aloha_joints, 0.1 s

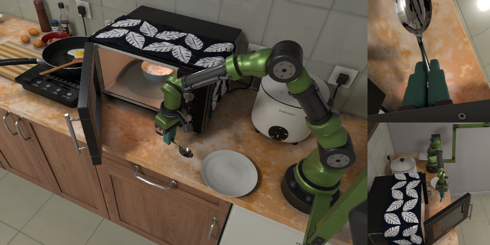R joints -16 37 -5 89 -12 60 7, 473 100 71, 4 0 -100, 24 97 1, 7. Camera 149 651 768, 32 -65 -69, -87 -49 6
[-0.277, 0.640, -0.094, 1.561, -0.218, 1.053, 0.129, 0.08]

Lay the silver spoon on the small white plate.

[-0.264, 0.489, -0.041, 1.812, -0.220, 0.918, 0.000, 0.00]
